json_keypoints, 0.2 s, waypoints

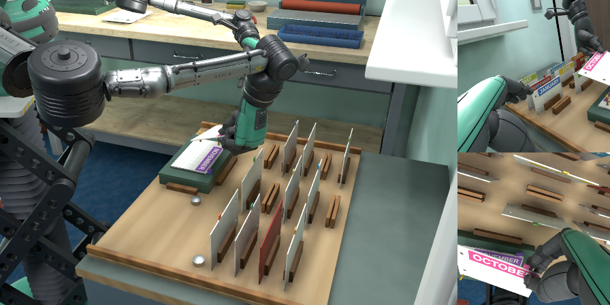R 482 -189 148, -63 60 -50, 29 -41 -86, 0, tips 15 40 123, 23 52 125, 6 52 124, -10 42 56, -22 42 51. L 573 129 137, -14 -61 -78, -55 71 -45, 96, tips 15 12 123, 21 -106 124, 4 -106 125, -13 -107 122, -28 -104 102. Base. Camera 446 -974 580, 5 86 -52, 100 -6 0
{"right": {"points": [557.8, -260.3, 207.7, 479.0, -184.7, 156.8, 484.8, -193.0, 139.5], "thumb": [14.8, 40.4, 123.4], "index": [23.1, 51.9, 125.4], "middle": [5.5, 52.2, 124.2], "ring": [-10.4, 42.3, 55.8], "little": [-21.9, 41.5, 50.6]}, "left": {"points": [590.4, 201.6, 230.2, 541.6, 169.6, 110.4, 605.0, 87.7, 162.6], "thumb": [15.1, 12.0, 123.1], "index": [21.1, -105.7, 124.2], "middle": [4.0, -106.2, 125.3], "ring": [-12.5, -106.9, 121.6], "little": [-28.1, -104.4, 102.2]}, "base": [0.0, 0.0, 0.000]}

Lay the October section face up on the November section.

{"right": {"points": [538.8, -244.2, 176.2, 454.5, -164.8, 143.1, 457.1, -172.4, 124.4], "thumb": [17.1, 59.4, 115.5], "index": [20.7, 41.0, 120.8], "middle": [5.5, 43.8, 119.9], "ring": [-10.6, 42.6, 55.5], "little": [-21.3, 41.1, 51.5]}, "left": {"points": [590.2, 201.5, 230.4, 541.5, 169.5, 110.6, 604.8, 87.6, 162.8]}}
